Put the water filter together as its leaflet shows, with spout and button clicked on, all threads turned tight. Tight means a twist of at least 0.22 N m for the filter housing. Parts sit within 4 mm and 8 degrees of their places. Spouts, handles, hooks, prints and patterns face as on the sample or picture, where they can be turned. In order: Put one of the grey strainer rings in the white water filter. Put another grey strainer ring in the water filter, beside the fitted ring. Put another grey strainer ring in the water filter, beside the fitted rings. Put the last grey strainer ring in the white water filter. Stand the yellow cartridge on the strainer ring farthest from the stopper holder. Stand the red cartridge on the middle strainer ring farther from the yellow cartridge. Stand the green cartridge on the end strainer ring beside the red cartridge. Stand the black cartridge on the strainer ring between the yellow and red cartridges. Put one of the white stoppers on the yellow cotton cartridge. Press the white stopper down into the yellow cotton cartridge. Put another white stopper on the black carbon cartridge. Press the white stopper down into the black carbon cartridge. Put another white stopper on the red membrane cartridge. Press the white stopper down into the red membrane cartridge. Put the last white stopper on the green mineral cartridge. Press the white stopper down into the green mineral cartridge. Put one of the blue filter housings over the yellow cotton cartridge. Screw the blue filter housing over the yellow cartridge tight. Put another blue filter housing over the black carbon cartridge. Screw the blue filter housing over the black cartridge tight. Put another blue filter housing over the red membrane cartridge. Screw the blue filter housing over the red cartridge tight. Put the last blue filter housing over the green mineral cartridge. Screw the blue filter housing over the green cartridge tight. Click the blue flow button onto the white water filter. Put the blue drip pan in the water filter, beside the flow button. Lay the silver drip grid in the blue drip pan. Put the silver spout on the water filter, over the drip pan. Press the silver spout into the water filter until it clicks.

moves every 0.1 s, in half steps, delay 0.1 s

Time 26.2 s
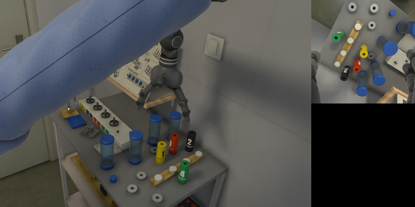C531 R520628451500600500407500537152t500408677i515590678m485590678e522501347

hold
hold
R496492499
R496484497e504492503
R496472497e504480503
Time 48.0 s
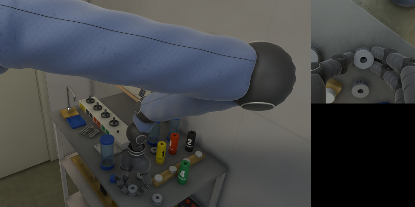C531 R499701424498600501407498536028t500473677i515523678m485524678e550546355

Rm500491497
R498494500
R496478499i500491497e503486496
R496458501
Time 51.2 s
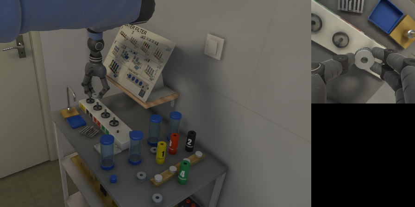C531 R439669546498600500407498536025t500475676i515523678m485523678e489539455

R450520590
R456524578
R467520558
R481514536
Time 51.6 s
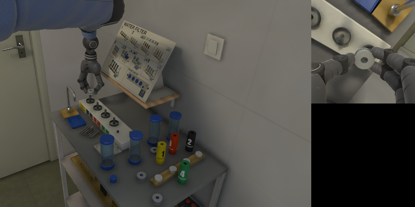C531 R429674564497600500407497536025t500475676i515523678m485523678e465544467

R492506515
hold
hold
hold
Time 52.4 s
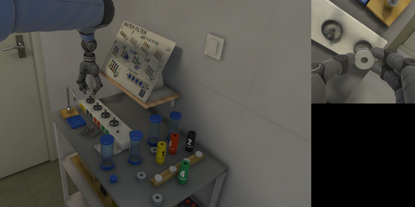C531 R427678568498600501407498536025t500475676i515523678m485523678e457548470

R498530498
R499532496
R498528498
R498522500t500509498i500493498m500493498
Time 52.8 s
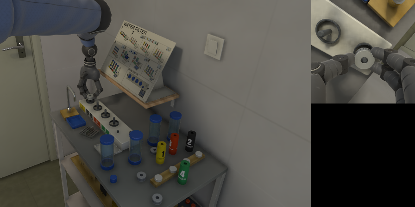C531 R428685567498600501407498536025t500475676i515523678m485523678e454553469

R498512498t500503499i500498499m500498499
R498504498500502500500t500499500i500501500m500501500
Rt500498499i500502500m500503500
Rt500497499i500503500m500504500
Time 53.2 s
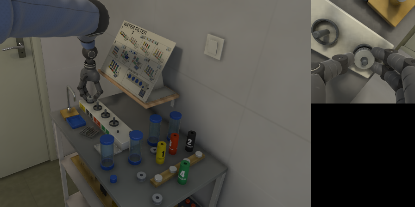C531 R428687568498600501407497537028t500473677i515524678m485524678e453555469

Rt500496499i500505500m500505500
Rt500491501i500511501m500510501
Rt500493501i500513501
Rm500505500
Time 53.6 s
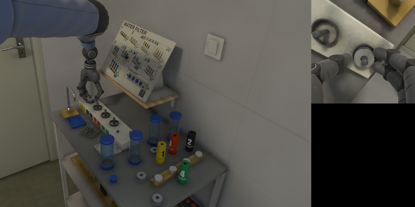C531 R428688568498600501407497537041t500467676i515530678m485531678e452556469

Ri500503500
Ri500499500
R499496496
R499496496
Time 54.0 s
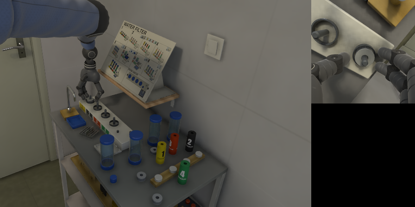C531 R428688568498600501407497537048t500464677i515536678m485534678e452556469

Ri500499500
hold
hold
R496478497
R499460496t500498500i500501500m500501500
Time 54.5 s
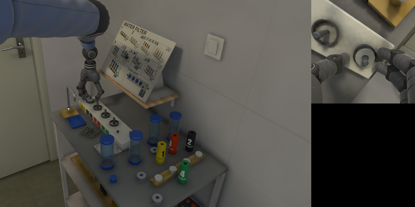C531 R428688567498600501407497537048t500464677i515535678m485534678e453556469

R504446486500498498500e525464498
R510444473500494500500t500499500e541458496
R523442453500490500500
R536448433498488500500
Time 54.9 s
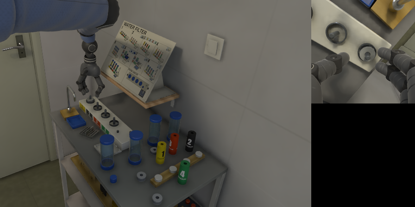C531 R430677564498600502406498534050t500463677i515536678m485535678e461548468

R547456416498486500500
R552462407498484502500
R555470403498484502500
R557472403498486500500e592468441
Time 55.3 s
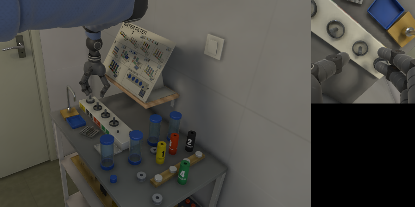C531 R440668547498600502403498524050t500463677i515536678m485535678e483538459

R555476403498486500500
R556476405498486500500
R557480403498486500500
R559480404498484500500e575478430
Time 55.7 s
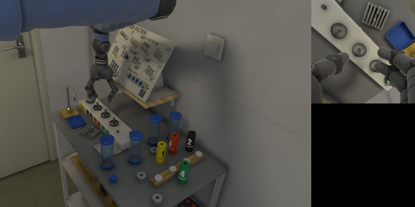C531 R452664527499600502401498514050t500463677i515536678m485535678e504532445

R559482404498484500500e568474433
R557482403496486499500
R556480405498486500500
R557484403498486500500
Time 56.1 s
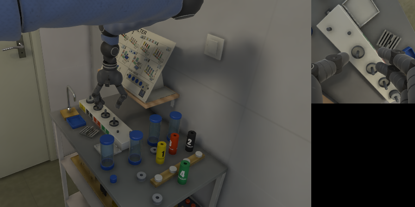C531 R465660507499600501400499503050t500463677i515536678m485535678e519526429

R557484403498486500500
R556486405498484500500e553484417
R556486405498484500500e551480413
R556488405498484500500
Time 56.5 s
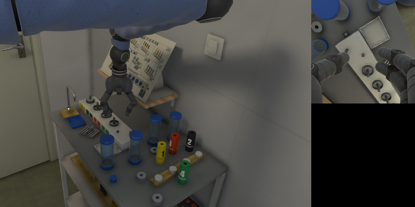C531 R477658487499600501400499492050t500463677i515536678m485535678e532522410

R556492405498484498500
R557500403498484498500
R556510405498484500500e539502403
R556522409500482500500e532506408
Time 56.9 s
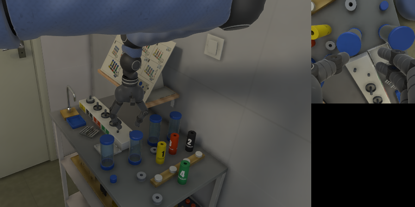C531 R490657467500600501402500480050t500463677i515536678m485535678e542520390

R550540418500482500500
R543556429500482500500
R537576441498480498500
R531586452500478498500
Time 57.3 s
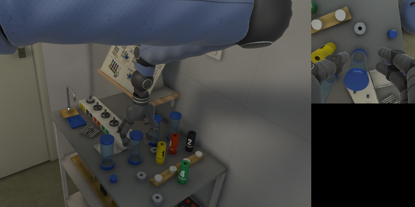C531 R501667450499600500406500467050t500463677i515536678m485535678e548523373

R526588461500480498500e502542484
R519582468500484500500e501536492
R511562481502488500500e499540492
R506540489502492500500e501544482
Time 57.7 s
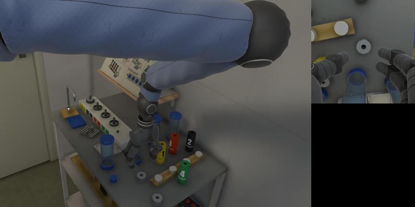C531 R506686443500600500411500455050t500463677i515536678m485535678e549531369

R501516496e500528488
R498502498500498498500e501514492
Re500504498
hold
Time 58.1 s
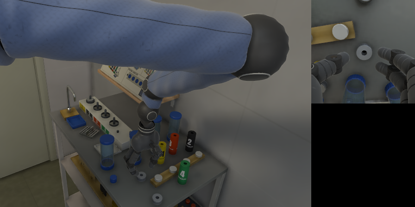C531 R507690442500600500412500452050t500463677i515536678m485535678e549537367

hold
hold
R496498499
R496498501
hold
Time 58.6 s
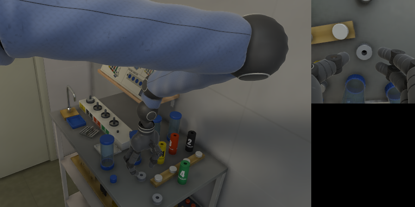C531 R507690442500600500412500452050t500463677i515536678m485535678e549537367

hold
hold
R496512499
R496526499
R496538499
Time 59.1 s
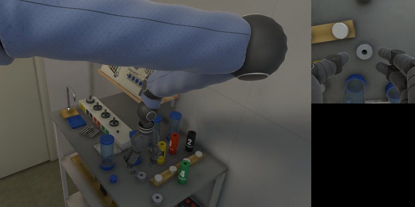C531 R506691443500600500412500452050t500463677i515536678m485535678e549538368

R498540500
R498534500
R498524500t500504500i500496500m500496500
R498510500t500505500i500495500e499502506
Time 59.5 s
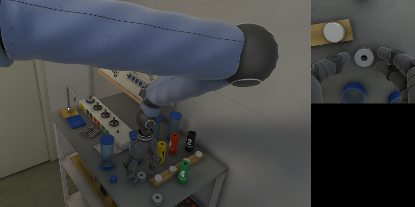C531 R506699443500600500412500452050t500463677i515536678m485535678e548543371

R496502497500500502500t500505500m500496500
Rt500505500i500495500m500496500
Rt500505500i500495500m500496500
R498498498500500502500t500505500m500496500
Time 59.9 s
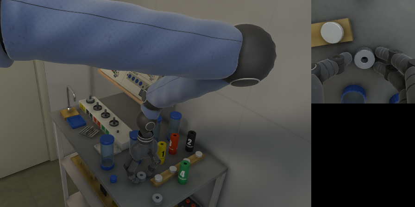C531 R506701443500600500412500452040t500468677i515531678m485531678e547543372

Rt500505500i500496500m500496500
Rt500505500i500496500m500496500
Rt500505500i500496500m500496500
Rt500501500i500501500m500496500
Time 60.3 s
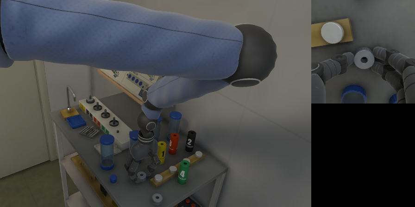C531 R506701443499600500412499452031t500472677i515526678m485526678e547543371

Ri500501500m500496500
Rt500506498i500496499m500498499
Rt500511497i500492498m500495498
R498496500t500515495i500489497m500492497
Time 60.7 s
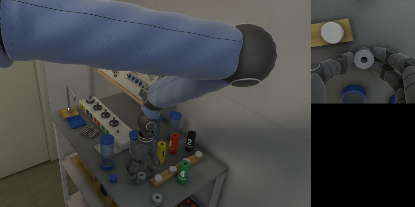C531 R506701443499600500412499452030t500473677i515526678m485524678e547543371

R498480498
R496458499i500489497m500491497
R490428501500504502500
R481408503498508500500t500512496
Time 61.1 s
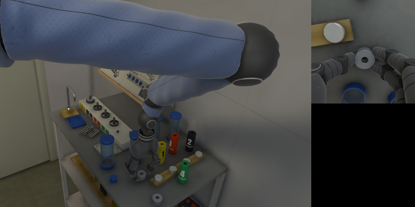C531 R506697443499600500412499452027t500475676i515526678m485524678e548541370

R469396507498510500500e505458491
R458396514498512500500e504456501
R450396525498514500500e500456516
R445404532498514500500e496462530
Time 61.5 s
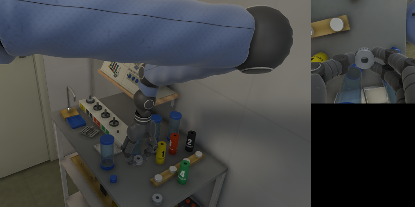C531 R501677444498600500409498458027t500475676i515526678m485524677e549532367

R441418544498512500500e491470545
R440438554498512500500e484480564
R439456574498510500500e475486585
R439476586500510500500e468494596
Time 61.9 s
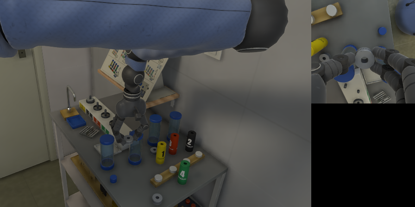C531 R489660453498600500406499467027t500475676i515526678m485524677e547525376

R440490594500510500500e463504600
R440500594500508500500e461508599
R441508598500508500500e453514602
R443512599502508500500e449516598
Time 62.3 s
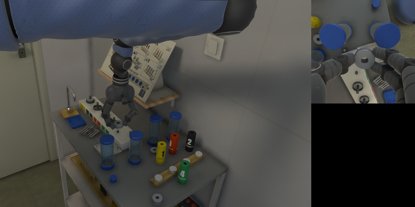C531 R477658473498600499404498474027t500475676i515526678m485524677e539525398

R443514597502508500500e448522589
R445516597502508500500
R446520595502508500500
R447516599502508500500e435520585
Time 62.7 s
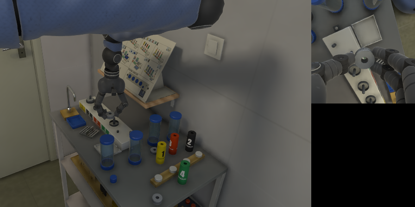C531 R466662494498600499402498479027t500475676i515526678m485524677e528529418

R445520597502506500500e429518587
R445518599502506498500e425524582
R449520598502508498500e424530576
R451522598502508500500
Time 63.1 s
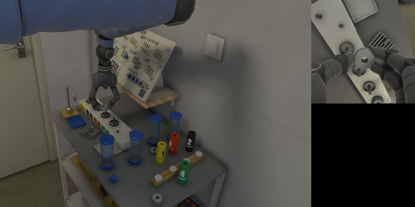C531 R455666515498600499401498484027t500475676i515526678m485524677e513532436

R453522598502506500500
R455522597502506498500
R462522593
R471520587502504498500
